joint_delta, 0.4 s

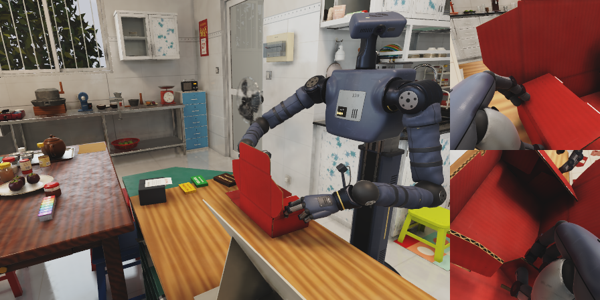R joints 44 39 -63 94 72 -52 -44, 516 -94 776, 18 -1 -98, 14 99 1, 0, tips 22 39 107, 19 52 109, 6 46 61, -10 43 56, -22 42 50. L joints -6 14 0 113 54 -53 -1, 483 134 820, 16 -65 -75, -95 10 -29, 62, tips 14 -10 126, 23 -87 126, 6 -88 125, -10 -40 59, -21 -40 54. Torso joints 678. Base. Camera 1054 769 1299, -42 -86 -29, -89 45 -3

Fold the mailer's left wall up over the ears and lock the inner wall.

R497495498485508500491500t501522484i505481485m500499501r500499500l500500501 L500537494500558463478522t501514498i500490499m500489500r500499504l500501505 B500500500
